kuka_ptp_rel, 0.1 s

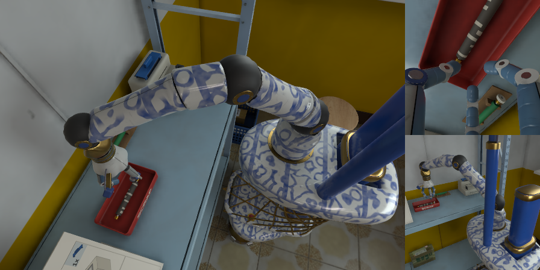R joints -34 42 -6 66 4 73 32, 548 293 69, 0 -1 -100, 100 -6 0, 38, tips 0 -27 147, 23 13 146, -23 14 147. Torso joints 547. Base. Camera 235 469 715, 16 -49 -85, -96 -28 -2

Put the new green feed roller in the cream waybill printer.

PTP_REL {A1 2.80, A2 1.51, A3 -0.14, A4 -3.11, A5 0.15, A6 1.56, A7 -2.72}
GRIP(37.3)
